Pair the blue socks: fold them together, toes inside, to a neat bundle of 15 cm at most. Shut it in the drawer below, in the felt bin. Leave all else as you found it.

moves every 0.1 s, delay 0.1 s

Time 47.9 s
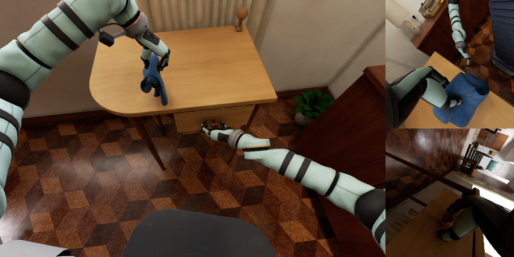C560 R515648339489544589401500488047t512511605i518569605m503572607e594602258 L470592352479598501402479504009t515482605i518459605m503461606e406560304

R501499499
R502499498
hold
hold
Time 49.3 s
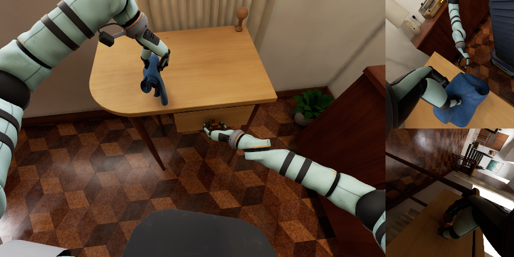C560 R516648338489544589401500488031t513517605i518560605m504560605e595602257 L470592352479598501402479504009t515482605i518459605m503461606e406560304

Rt500505500i500496500m500495500
Rt500506500i500496500m500495500
Rt500505500i500500501m500495500
Rt500501500i500501500m500495500
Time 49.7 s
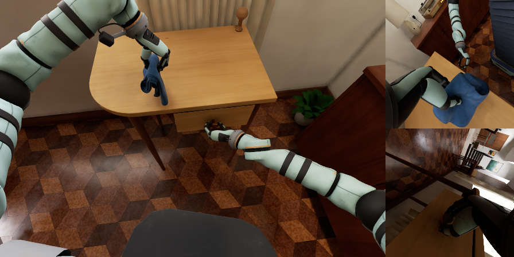C560 R516648338489544589401500488020t513522605i518556605m504554605e595602257 L470592352479598501402479504009t515482605i518459605m503461606e406560304

Rm500495500
Rm500494499
Rt500506498i500496499m500499499
Rt501511498i500493499m500499499
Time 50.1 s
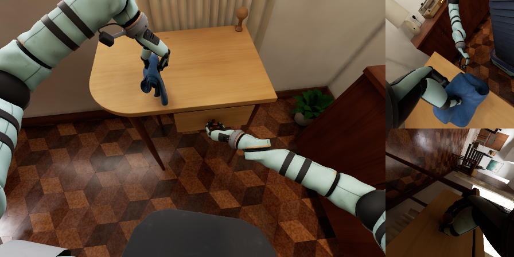C560 R516648339489544589401500488018t513523605i518557605m504549606e595602257 L470592352479598501402479504009t515482605i518459605m503461606e406560304

R501498493
R502498481t501511497m500497498
R504498467t501512497i499493498m500496498
R505498454t501513496i499492498
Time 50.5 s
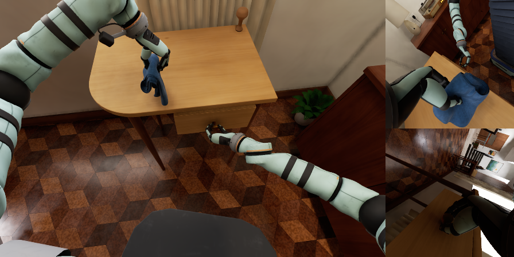C560 R516648333489544589401500488015t513525605i518556606m504550605e596603254 L470592351479598501402479504009t515482605i518459605m503461606e406560304

R505498449t501513496i499491497m500495498
R506498448t502514495
R505498449t502514496
R505498449i499491497
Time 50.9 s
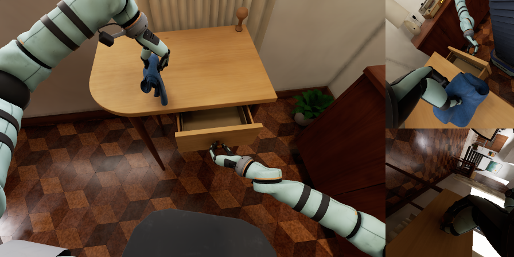C560 R519648313489544589401500488014t513526604i518556605m503549605e602606237 L469592352479598501402479504009t515482605i518459605m503461606e406560304

R506498449
R506498449
R505498454
R503498464
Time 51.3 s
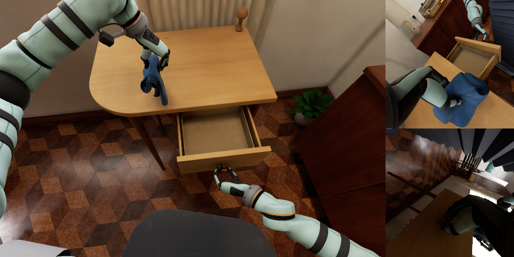C560 R521648292489544589401500488014t513526604i517556605m503549605e605607217 L470592352479598501402479504009t515482605i518459605m503461606e406560304

R502498477
R501499489
hold
Rt500511496
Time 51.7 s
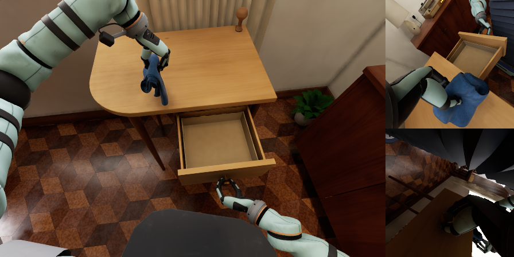C560 R522648284489544589401500488013t513527604i517555605m503549605e605605206 L470592352479598501402479504009t515482605i518459605m503461606e406560305

Rt501512496i500491498
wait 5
L508501491500499500500
L518505483500498501500
L527508476500497502500
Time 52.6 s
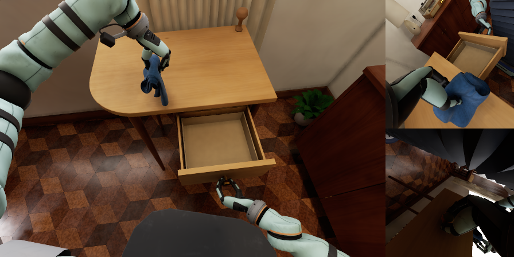C560 R522648284489544589401500488012t512527604i517555605m503549605e605605206 L471592350479598501402479503009t515482605i518459605m503461606e406560305

L533510470500496502500
L535512467500495502500
L536512467500495501500
L536513468500496501500
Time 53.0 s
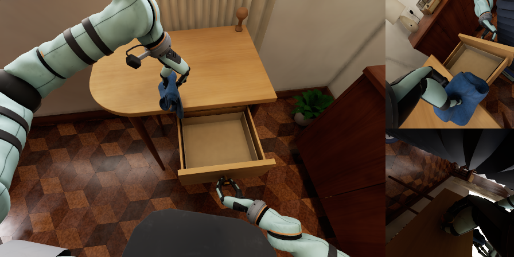C560 R522648284489544589401500488013t512527604i517555605m503549605e605605207 L484597339476597499403476497009t515482605i518459605m503461606e410563306

L535517468500495502500
L533522470500495502500e525517503
L529528474500496502500
L521537482499498503500
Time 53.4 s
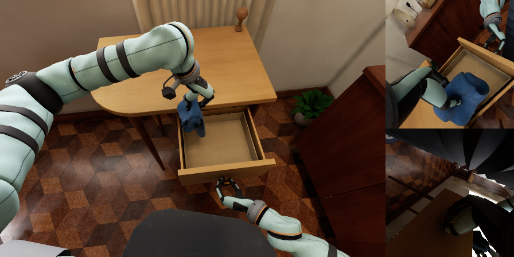C560 R522648284489544589401500488013t512527604i517555605m503549605e605605207 L500606325473596498404473490009t514482605i518460605m503461606e420568308

L514543489499500503500
L508545495500500503500
L505544498500500504500
L504539500500500505500
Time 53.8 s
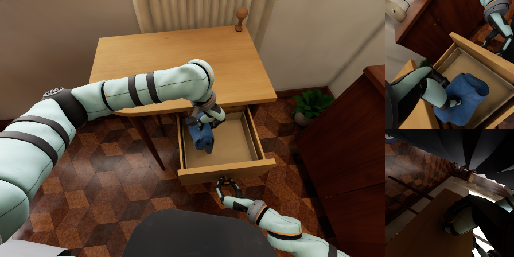C560 R522648284489544589401500488013t512527604i517555605m503549605e605605207 L507624320468595496406468489009t514482605i518460605m503461606e428578306

L506534500500500506500
L510530501500500507500
L513527501500500506500
L515524501500500505500
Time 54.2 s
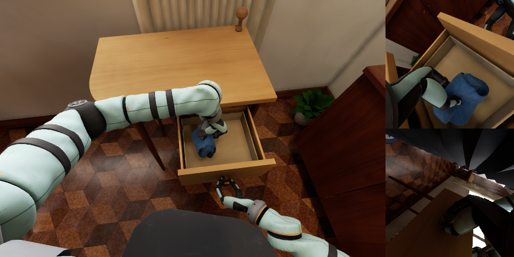C560 R522648284489544589401500488013t512527604i517555605m503549605e605605207 L510640320459591494409459489009t514482605i518460605m503461606e437585303

L514521501501500504500
L511518500501500503500
L508515500
L504509500
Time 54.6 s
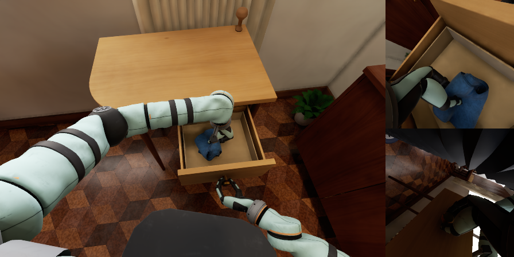C560 R522648284489544589401500488013t512527604i517555605m503549605e605605207 L516651321453588494412453489009t514482605i518460605m503461606e447588301

hold
hold
hold
hold
hold
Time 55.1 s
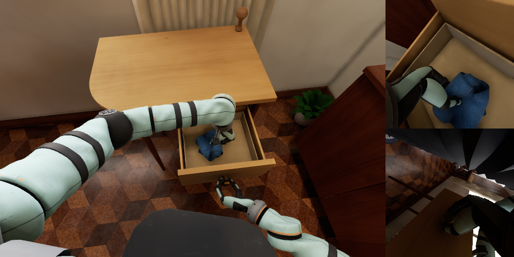C560 R522648284489544589401500487013t512527604i517555605m503549605e605605207 L517653321453588495412453489009t514482605i518460605m503461606e449589300

Ri500490497
L500498499
L502497500t502468489i498514493m501504496
L504496500t500489497i500489501m500485500
L505495500t499507500i500475501m500474500
L505495500t499512500i500475500m499471500
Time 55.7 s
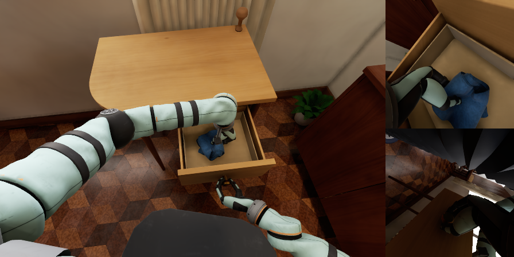C560 R522648284489544589401500488012t512527604i518555605m503549605e605605207 L518653321453588494412453489015t513480604i518453606m504452606e450588300

L505495500t499515500i499476497m500478498
L505495500t500509500i500488499m500490499
L505495500t500502500i500496500m500499500
L506494499
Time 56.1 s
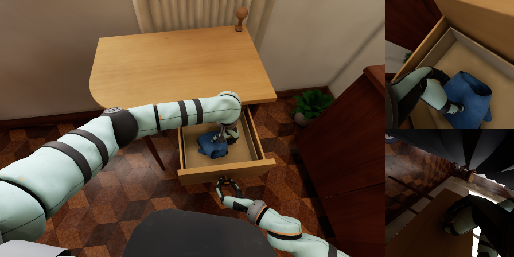C560 R522648284489544589401500488012t512527604i518555605m503549605e605605207 L521651322453588494412453489054t513494605i518427605m504427605e453587300

L510490500i500502500m500502500
L513484501t500499500
L511476501500500498500
L506469500500500496500
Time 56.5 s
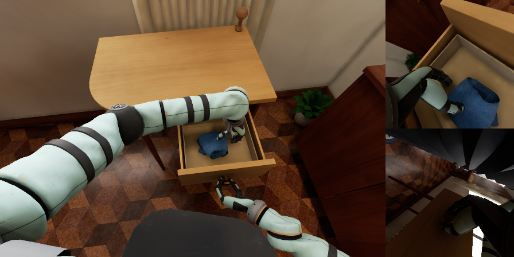C560 R522648284489544589401500488012t512527604i518555605m503549605e605605207 L526646322454588494412453489050t513492605i518429605m503429605e457585301

L496461499501500493500
L485456497501500491500
L474456496501500488500
L466459495501500486500e446499502
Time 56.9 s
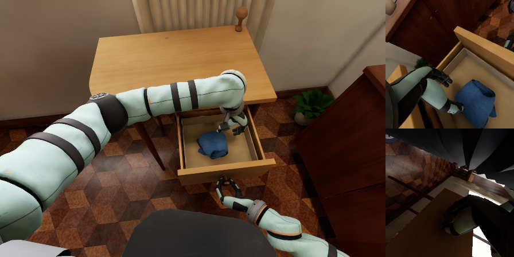C560 R522648284489544589401500488012t512527604i518555605m503549605e605605207 L523629322465593496407464489050t513492605i518429605m503429605e448580305

L462462495501500486500e444500496
L462463495501500486500e446498492
L463464495501500487500
L464467495501500488500
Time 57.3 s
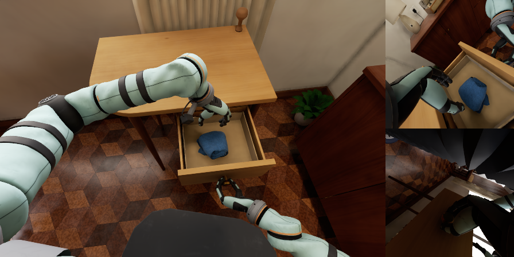C560 R522648284489544589401500487012t512527604i518555605m503549605e605605207 L508613320486599499402486488050t513492605i518429605m503429605e424580304

L471473496500500490500
L479480497500500493500
L489488498500500496500
hold
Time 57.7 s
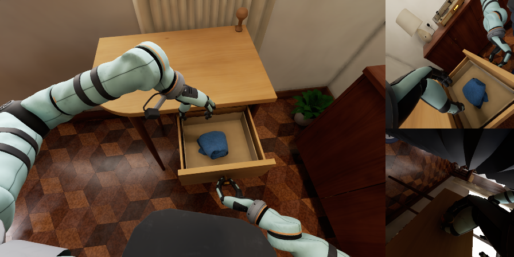C560 R522648285489544589401500488012t512527604i518555605m503549605e605605207 L497603319500600501401500488050t513492605i518429605m503429605e407577299

hold
L500499500
hold
R500499503
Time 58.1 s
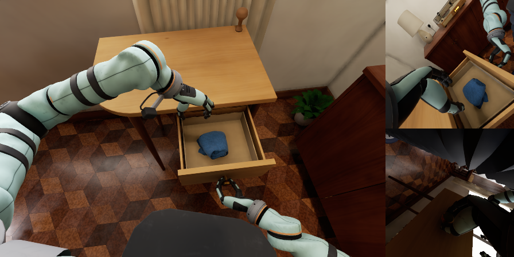C560 R522648284489544589401500488012t512527604i518555605m503549605e605605207 L497603319500600500401500488050t513492605i518429605m503429605e406577298

R499499514
R497499526t502508498i499493498
R496499538t502508498i499494498m500497499
R496499545
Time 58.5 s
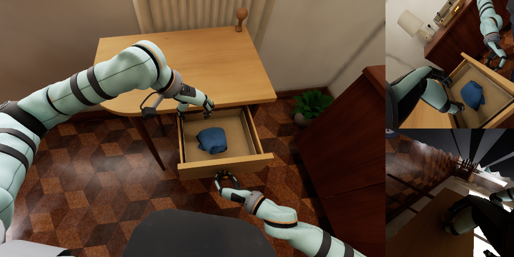C560 R521648293488544589401500487008t512529603i517550604m504549604e605606214 L497603319500600501401500488050t513492605i518429605m503429605e406577299

R495499547
R495499546
R496498546
R496498545
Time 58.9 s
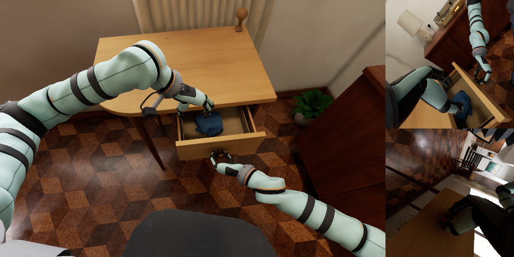C560 R518648314488544589401500487008t512529604i517550604m504549604e602607237 L497603319500600500401500488050t513492605i518429605m503429605e406577299

R496498545
R496498539
R497498530
R498498521
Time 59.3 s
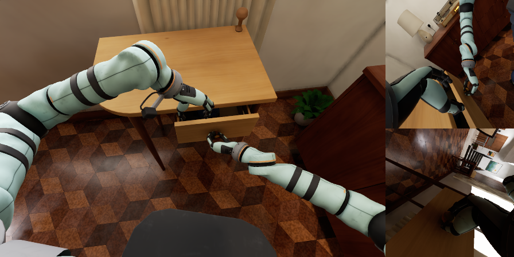C560 R517648329489544589401500487008t512529604i517550604m504549604e598605249 L497603319500600500401500488050t513492605i518429605m503429605e406577298

R499498515
R499498513
R499498513
R499498513
